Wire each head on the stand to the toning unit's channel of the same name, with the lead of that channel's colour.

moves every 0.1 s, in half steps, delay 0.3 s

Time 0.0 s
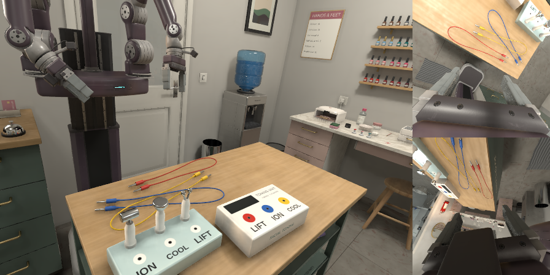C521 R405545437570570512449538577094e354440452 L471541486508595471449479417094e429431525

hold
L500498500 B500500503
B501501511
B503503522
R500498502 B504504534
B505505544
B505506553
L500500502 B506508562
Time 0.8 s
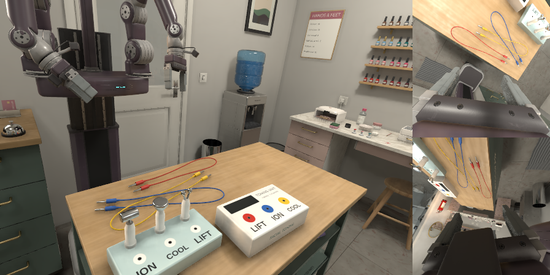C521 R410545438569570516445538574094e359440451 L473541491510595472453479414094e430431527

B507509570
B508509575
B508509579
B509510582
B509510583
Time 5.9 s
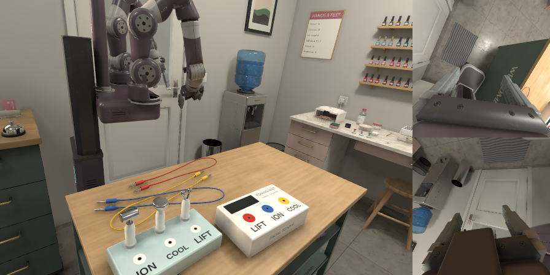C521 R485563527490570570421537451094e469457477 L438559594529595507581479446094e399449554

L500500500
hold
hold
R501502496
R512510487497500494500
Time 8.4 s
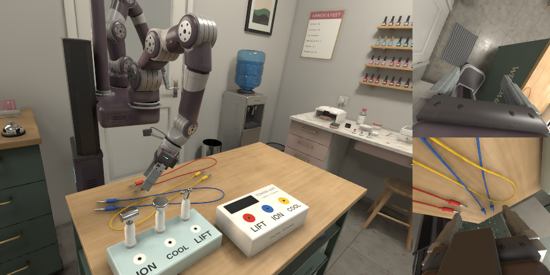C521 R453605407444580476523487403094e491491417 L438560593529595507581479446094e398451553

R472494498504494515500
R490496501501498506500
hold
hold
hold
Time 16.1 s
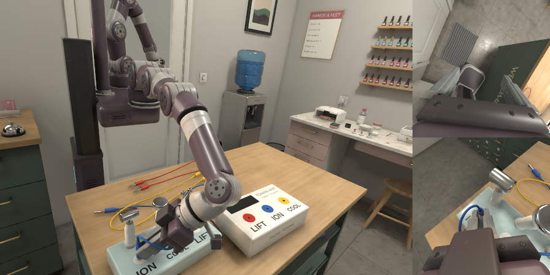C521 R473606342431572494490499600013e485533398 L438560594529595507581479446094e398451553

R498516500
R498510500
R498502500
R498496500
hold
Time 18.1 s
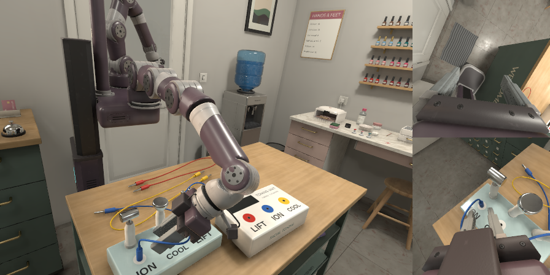C521 R485591343432573494490499600031e490526401 L438560593529595507581479446094e398451553

R502436549471478490500
R500448561462472485500
R502458575455464472500
R509466588453456460500
R512480598462454449500e445394598
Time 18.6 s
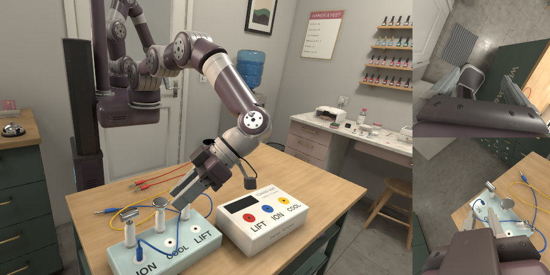C521 R489571351437573471477518596031e490487415 L438560593529595507582479446094e398451553

R513490599475454444500e441422581
R514502595489458444500e440450561
R515508591499460445500 Le502498502
R515512585507464448500
R516514579512466453500
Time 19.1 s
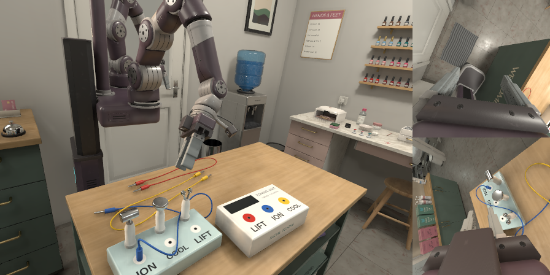C521 R493565374488571430461561569031e476463438 L438560594529595507582479446094e398451553

R515518574518468458500
R517520575523468459500
R520528583535464460500
R522534596545458461500
R522548610559452467500
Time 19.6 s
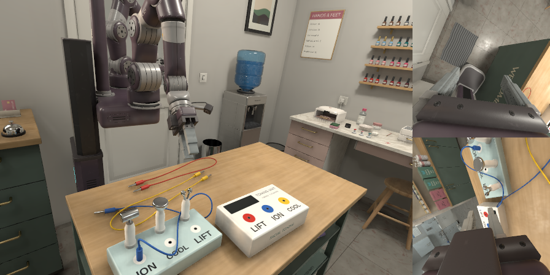C521 R497570396538571441468570563031e463462443 L438560594529595507581479446094e398450554

R521562618572446477500
R517578615580442492500
R512590608580442508500
R511598590564450520500
R511604572545460524500
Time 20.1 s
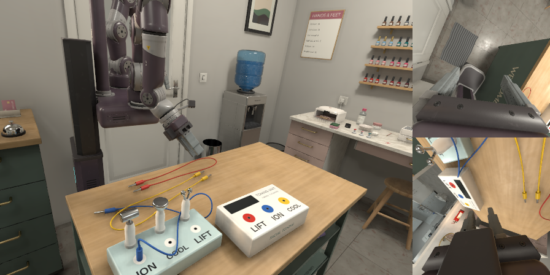C521 R501582424569572501454543578031e462475420 L438560594529595507581479446094e398450554

R512590550526476517500
R510568532511490509500
R504538513
hold
R500500500
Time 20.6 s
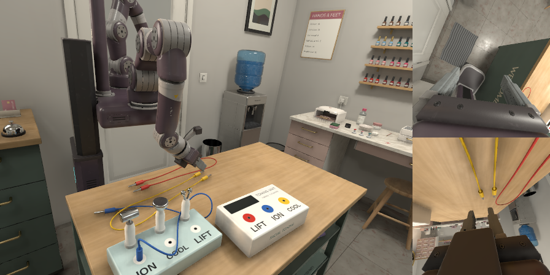C521 R505607443548569554425500566031e480500406 L439560593529595507581479446094e398450554

hold
hold
R509506509500498500500
R518516518
R519526523500496500500
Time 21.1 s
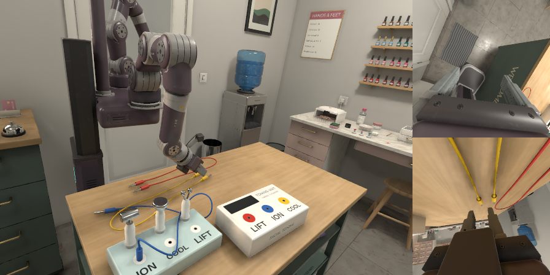C521 R505610444548569554425500566031e481502406 L438560594529595507581479446094e398450554

R516530518
R511528511
R505524507
R499514504
R498506502
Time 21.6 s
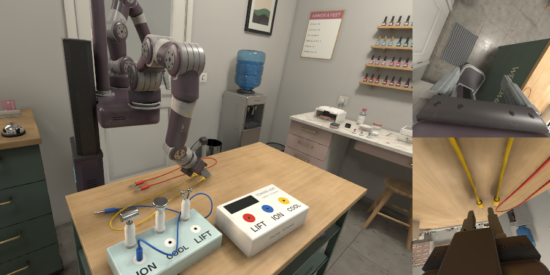C521 R509616448546569555423500564031e488509409 L438560594529595507581479446094e398450554

R498500500498500500500
R500500500
hold
R500498502500500500469
hold
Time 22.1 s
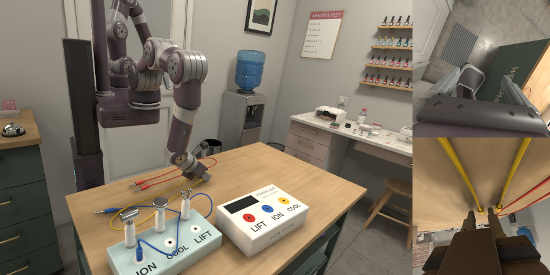C521 R509619448546569555423500564031e488511409 L438560593529595507581479446094e398450554

hold
hold
hold
hold
R499462496
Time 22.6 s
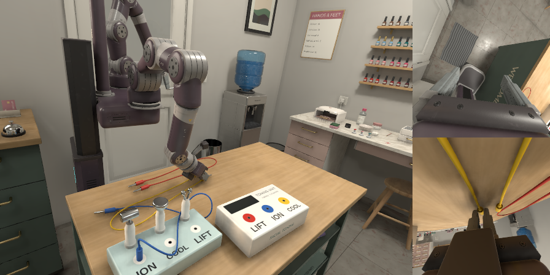C521 R510619448546569555423500564012e488511409 L438560594529595507581479446094e398450554

R500424486497504496500
R503394464482518484500
R503382442465534473500
R502386420445546473500
R501400401430554479500
R495416386422556496500
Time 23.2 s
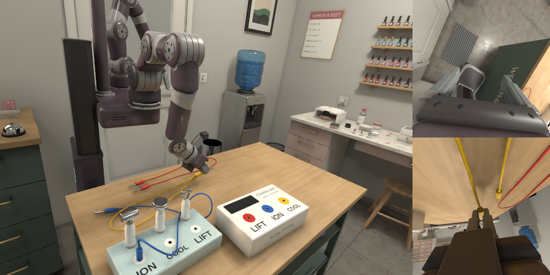C521 R510603443556570544430511570012e479491413 L439560593529595507582479446094e398450554

R487426381424556512500
R481438385432554528500
R478448390443550537500
R475458398456546543500
R474464406468544548500
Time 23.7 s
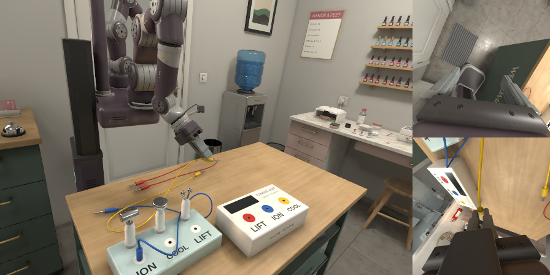C521 R509580416564571470465561571012e471469437 L438560594529595507582479446094e398450554

R475472412477544552500
R477478416487544553500
R475486416497542554500
R473492414505542557500
R471502414517544557500
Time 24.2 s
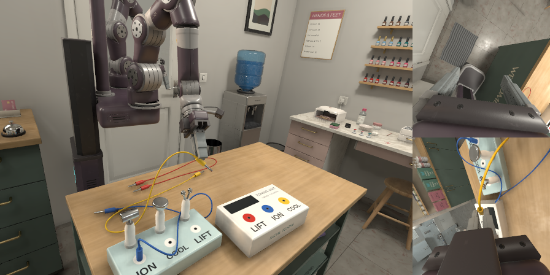C521 R502571391514572432464568564012e479464443 L438560594529595507581479446094e398450554

R469514415529548554500
R468534419544550548500
R471552426553548541500
R476574438551540527500
R478592453542532516500
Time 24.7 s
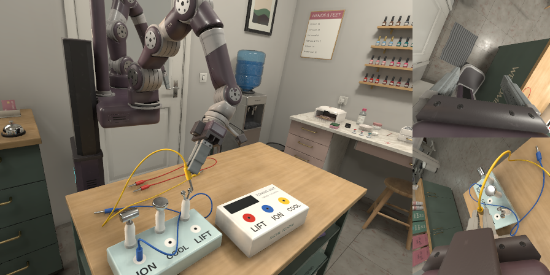C521 R495571368453572450467539586012e492479424 L438560594529595507581479446094e398450554

R481588473526520505500
R485572490510508501500
R492542497
R496516499
hold
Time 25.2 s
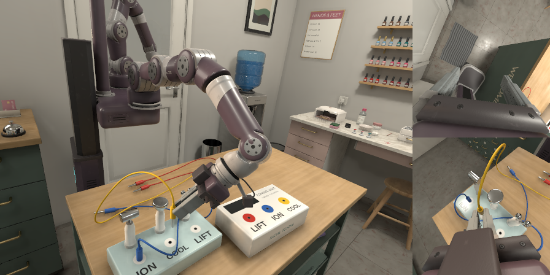C521 R489591355431572494492500600012e494515405 L438560593529595507581479446094e398450554

hold
hold
hold
hold
hold
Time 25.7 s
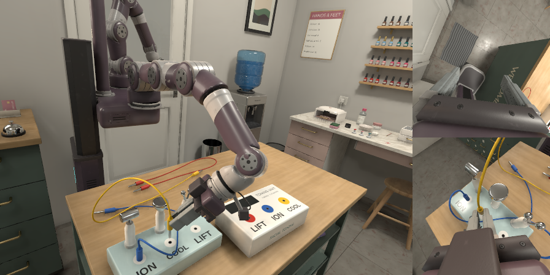C521 R489595354431572494491500600012e494517405 L438560593529595507581479446094e398450554

hold
R498510504500500498500
R499522506501500496500
R499524506
R500520502
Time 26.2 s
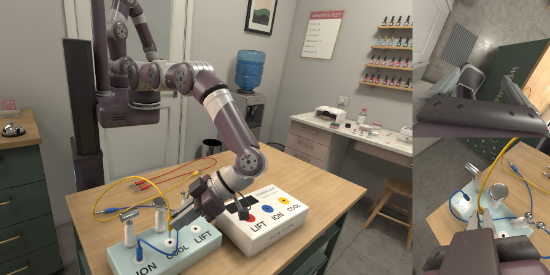C521 R489595354431573494491500600012e494517405 L438560594529595507581479446094e398450554

R498520502
R498522502
R498524502
R500528502
R498530502
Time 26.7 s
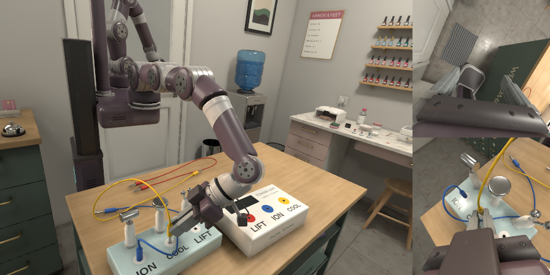C521 R489602355432574494491500600012e494522404 L438560593529595507581479446094e398450554

R498530502
R496532501
R496528501
R496522501
hold
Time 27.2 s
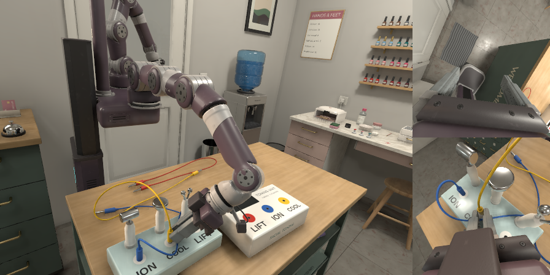C521 R489606355432573494491501600013e494528404 L438560594529595507581479446094e398450554

R496514501
R496508501
R496502501
R496496501
hold
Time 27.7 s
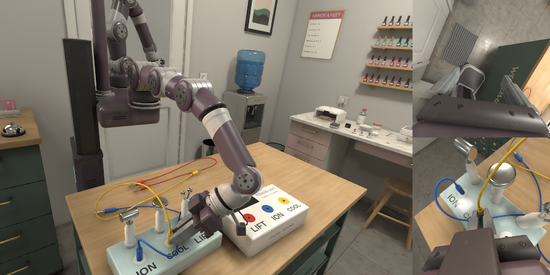C521 R489607355431573493491501600013e494528405 L438560594529595507581479446094e398450554

R496494501
hold
hold
R496494501500500500518
hold
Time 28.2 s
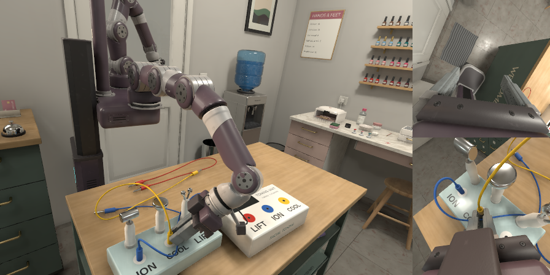C521 R489607355433574494491500600013e494526404 L439560593529595507581479446094e398450554

hold
hold
R508490501
R524474503
R540456505
